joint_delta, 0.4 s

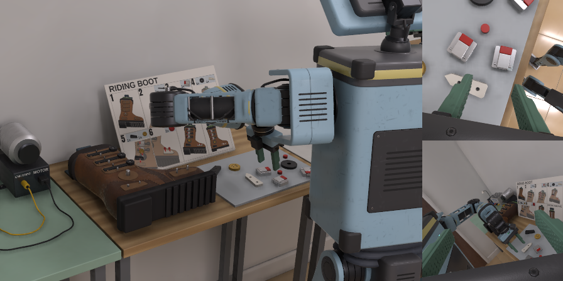R joints 46 48 4 123 -55 70 -3, 343 -204 486, 12 99 -7, 93 -14 -35, 110. L joints 79 57 -92 132 -114 68 12, 325 174 89, 12 -25 -96, -91 -42 -1, 54. Torso joints 513. Base. Camera -1331 857 978, 87 -26 -42, -27 -96 5

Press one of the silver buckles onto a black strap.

R499500500500500500500500 L465427489473439505557500
